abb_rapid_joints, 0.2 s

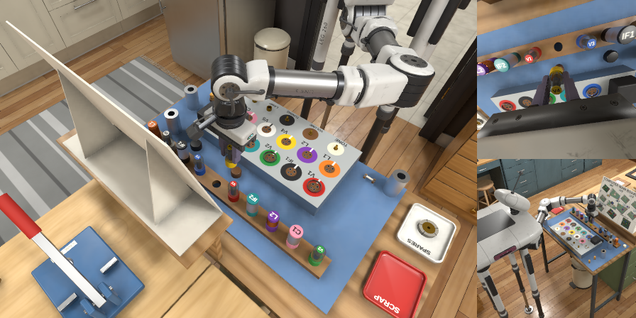R joints -43 99 83 88 81 97 134, 799 -12 985, 1 0 -100, 0 -100 0, 25. Torso joints 613. Base. Camera 1123 299 1572, -45 -39 -80, -66 75 0
MoveAbsJ [-43.3,99.3,82.8,87.8,81.5,96.8,134.5], vmax, fine, tool0;
g_MoveTo 25.4;
Set_torso [613.1];
Set_base [0.0,0.0,0.0];

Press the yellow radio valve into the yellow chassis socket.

MoveAbsJ [-51.1,99.4,80.8,99.6,79.4,97.1,130.1], vmax, fine, tool0;
g_MoveTo 1.4;
Set_base [-0.1,-0.2,0.0];
